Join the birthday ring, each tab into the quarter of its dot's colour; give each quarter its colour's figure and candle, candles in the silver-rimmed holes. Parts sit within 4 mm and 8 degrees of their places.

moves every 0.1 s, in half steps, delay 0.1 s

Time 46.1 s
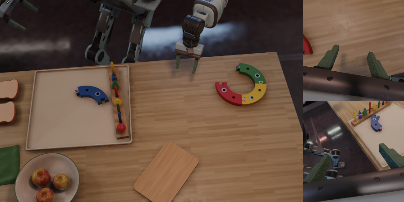C558 R358812545579555475471498404110e300829617 L526841497486593467407499536065e573800582

L415496487502538499500
L414494488503538498500e489506422
L415494487502538499500
L415494487502538499500
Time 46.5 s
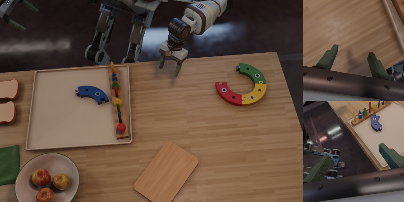C558 R358812545579556475471498404110e300829616 L508840494479594473421500561068e571799566

L415494487502538499500
L415496490502538499500
L415496490502540499500
L416496489501540497500
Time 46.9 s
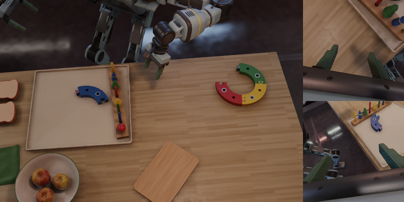C558 R358812545579556475471498404110e300829616 L489838492474595482442500581068e566799548

L416496489501538497500
L416496492502538499500
L416494492502538499500
L416496492501538497500
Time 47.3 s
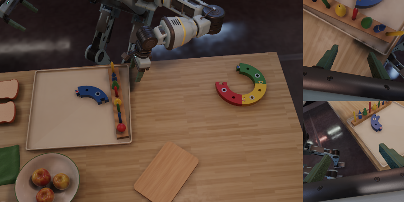C558 R358812545579556475471498404110e300829616 L471837490471595491468500595068e555799531

L416498492501538497500
L416500492499538498500e427494438
L417504491499538498500e429492446
L416506489499540498500
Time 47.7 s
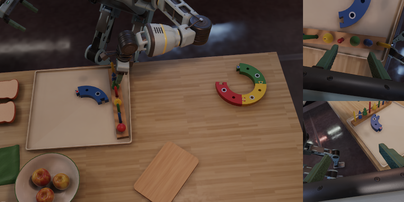C558 R358812545579556475471498404110e300829616 L453837488472596499496500600068e540799516

L417512491499540498500
L417524491499538498500
L419534490499538498500
L429550491499532498500
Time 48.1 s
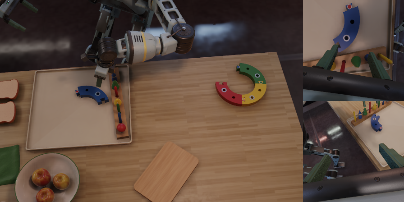C558 R358812545579556475471498404110e300829616 L435841486475596507525500597068e523799506

L447566495499524498500
L469566497500514500500
L487550498498506501500
L499530498
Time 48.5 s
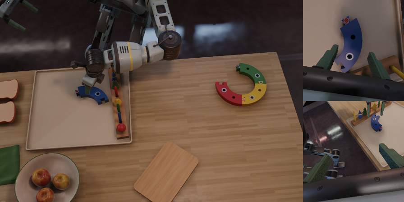C558 R358812545579556475471498404110e300829616 L424854484477597510540500592068e510805502

hold
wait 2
L500500500
L500502500
L500508500
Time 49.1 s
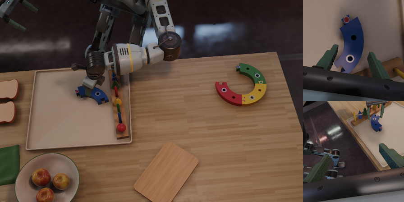C558 R358812545579555475471498404110e300829616 L425856484477597510540501591068e510807502

L500518500
L500534500e500506500
L502544499
L502536499
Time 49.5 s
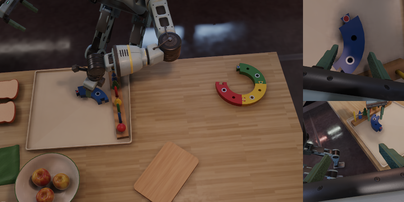C558 R358812545579556475471498404110e300829616 L425860484477597510540500592068e510808502

L501524502
L501512502
L500504500
hold
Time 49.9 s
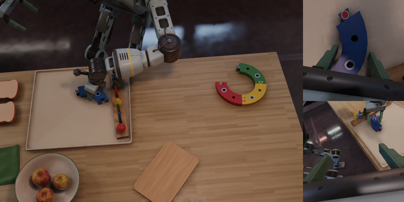C558 R358812545579556475471498404110e300829616 L425866484477597510540500592068e510810502

L500500500500500500475
hold
hold
hold
